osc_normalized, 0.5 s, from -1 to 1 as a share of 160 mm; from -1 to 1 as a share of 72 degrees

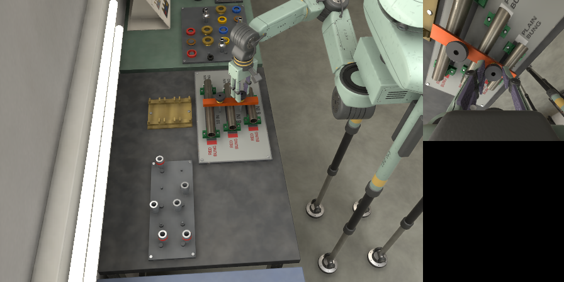R 554 -166 99, -1 0 -100, -85 -53 1, 34. Base. Camera 717 839 1165, -3 -60 -80, -100 6 -1

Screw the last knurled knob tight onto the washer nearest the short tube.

[0.003, -0.001, -0.001, -0.012, 0.001, -0.826, 0.98, 0.000, 0.000, 0.000]
